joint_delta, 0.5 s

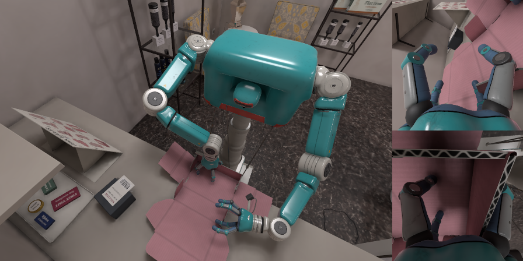R joints 73 24 -97 100 67 -67 -36, 352 -50 862, 5 1 -100, -67 74 -3, 96, tips 0 -55 123, 55 0 124, 0 55 124, -54 0 123. L joints 36 18 -24 55 115 -62 -19, 546 69 956, 18 -97 -14, -96 -14 -26, 96, tips 0 55 123, 55 0 123, 0 -54 123, -54 0 123. Torso joints 554. Base. Camera 745 63 1696, -56 -27 -79, -44 90 1

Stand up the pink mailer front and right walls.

R489483495455535502459498t500501501i500500499m500499499r487500499 L425525513649480475370501t500500500i499500500m500500500r500500500 T499 B500500500
